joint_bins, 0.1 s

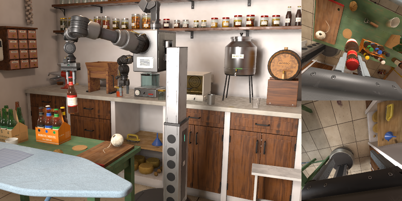R joints 67 46 -83 102 -84 -18 144, 469 -323 224, 0 0 -100, 0 -100 0, 110. L joints 122 64 -125 118 -79 10 56, 423 443 414, -1 0 -100, 100 9 -1, 30. Torso joints 944. Base. Camera -770 1968 650, 39 -90 -18, -92 -40 0

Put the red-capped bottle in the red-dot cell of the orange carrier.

128 128 128 128 128 128 128 255 131 116 125 115 131 136 125 2 128 128 128 128
